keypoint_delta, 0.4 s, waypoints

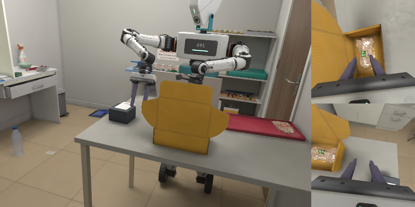R -68 391 1069, -15 87 -47, -95 0 30, 50. L 158 422 970, -22 95 -22, 27 27 92, 50. Base. Camera 531, 2 33 94, 100 -6 0

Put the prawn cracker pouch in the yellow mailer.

R500500500 L569466514490501532519504486 B500500500
